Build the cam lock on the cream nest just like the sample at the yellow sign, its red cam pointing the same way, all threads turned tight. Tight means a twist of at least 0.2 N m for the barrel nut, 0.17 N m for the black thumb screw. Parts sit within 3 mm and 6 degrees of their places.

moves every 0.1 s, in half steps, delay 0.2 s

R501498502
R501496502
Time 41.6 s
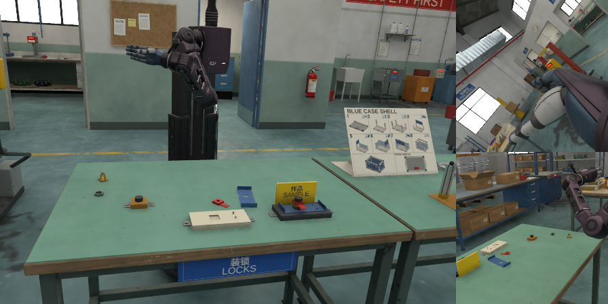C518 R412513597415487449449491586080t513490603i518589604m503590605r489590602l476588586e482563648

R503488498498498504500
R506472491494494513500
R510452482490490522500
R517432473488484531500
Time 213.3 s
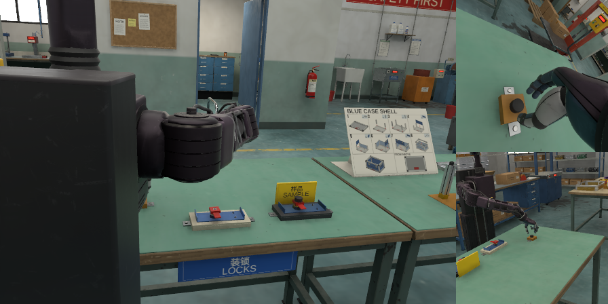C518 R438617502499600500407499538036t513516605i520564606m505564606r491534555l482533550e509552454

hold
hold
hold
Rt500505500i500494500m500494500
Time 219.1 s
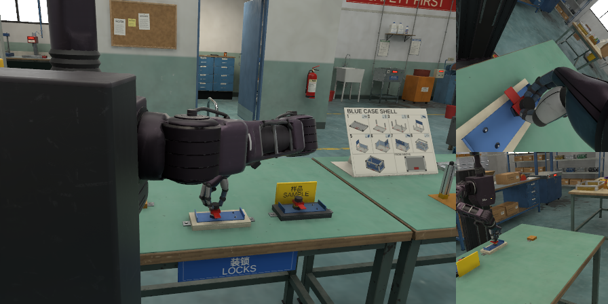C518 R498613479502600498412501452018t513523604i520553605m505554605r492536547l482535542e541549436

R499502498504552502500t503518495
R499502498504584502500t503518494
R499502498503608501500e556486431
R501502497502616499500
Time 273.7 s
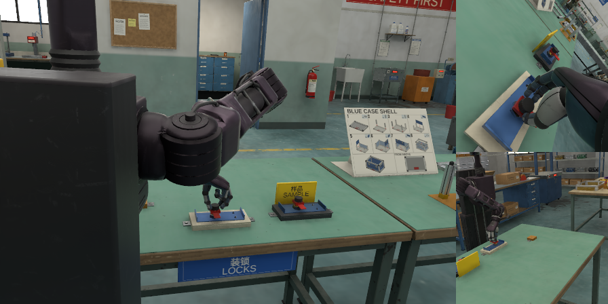C518 R499614479501600500593499535030t508517604i521559605m503560605r492535548l482534544e522527448

Rt502501501i499501500
Rt502501501r500500502l500499503
Rl500500501e494490501
R499498498r500500502l501500501
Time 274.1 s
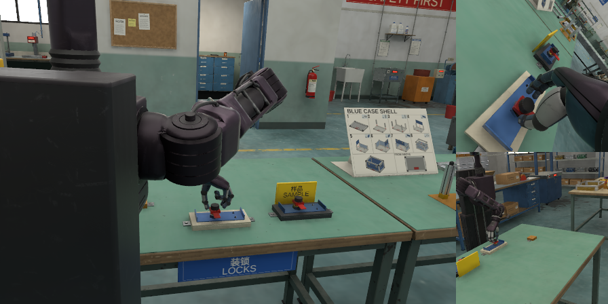C518 R499614479501600500593499535036t512515604i520563605m505564605r492534552l482533549e522527448

hold
Rr500500502e497492499
hold
hold
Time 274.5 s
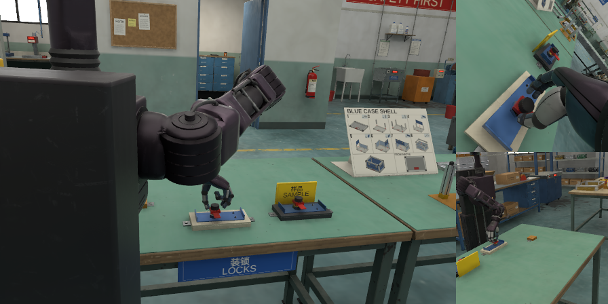C518 R499614479501600500593499536036t513515605i520564605m505564605r492534555l482533550e521526448

hold
hold
hold
R496498498
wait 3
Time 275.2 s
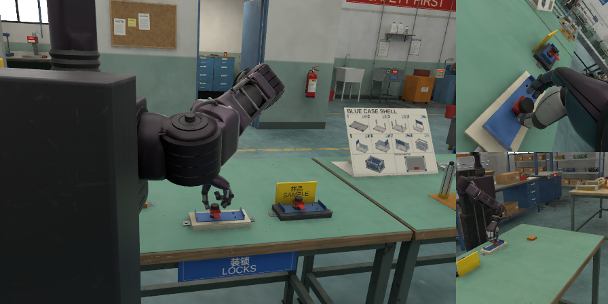C518 R499613479501600500593499536036t513515605i520564605m505564605r492534555l483533550e521525448

R499472498t500491500i500509500m500509500e492466495
R499446498500498500500e492440486
R504426495503488498500t500492500i500508500m500508500
R511424491505476497500
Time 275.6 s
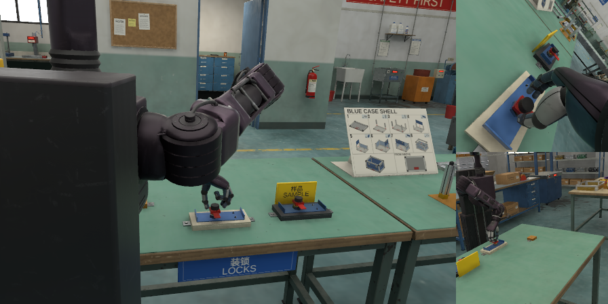C518 R499611479501600500593499536044t513511605i520568605m505568605r492534555l483533550e520520447

R529424487510454494500
R543430483515432491500
R550440479518420487500e614490400
R551448476517416482500e637534379
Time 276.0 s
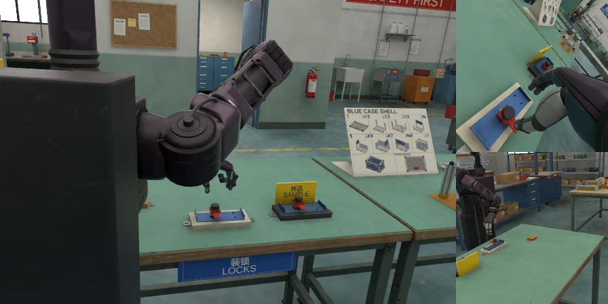C518 R503596478503600505584495555055t513506605i520573605m505573605r492534555l483533550e529509437

R552450478517418478500e644572356
R550454479516420476500e629600339
R545458482514428477500e602612337
R539464483512440478500e566608359
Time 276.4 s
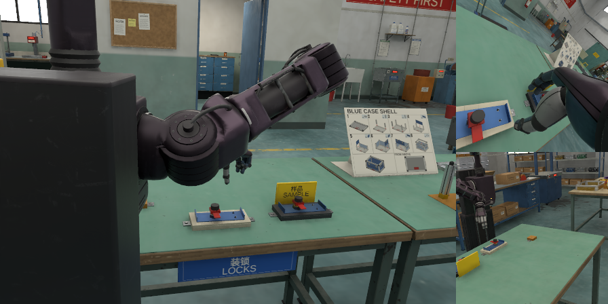C518 R513586475507598519541479589055t513506605i520573605m505573605r492534555l483533550e556519411

R524476493508462486500e531574413
R508490498
hold
hold
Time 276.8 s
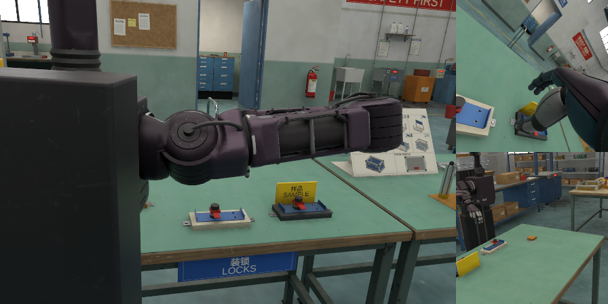C518 R520580472510595529506470595055t513506605i520573605m505573605r492534555l483533550e564534393

hold
hold
hold
hold
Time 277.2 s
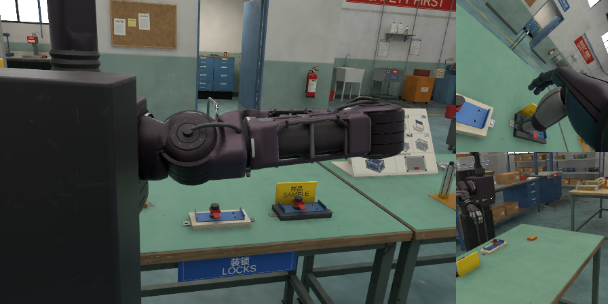C518 R520580473510595529505470595055t513506605i520573605m505573605r492534555l483533550e564534393

hold
hold
hold
hold
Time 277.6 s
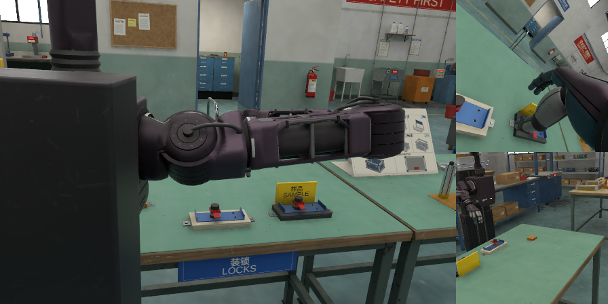C518 R520580473510595529506470595055t513506605i520573605m505573605r492534555l483533550e564534393

hold
hold
hold
hold
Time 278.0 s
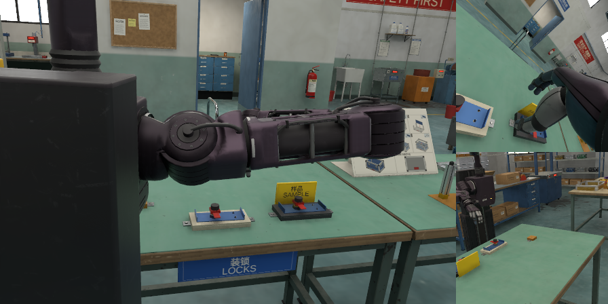C518 R520580473510595529506470595055t513506605i520573605m505573605r492534555l483533550e564534393

done
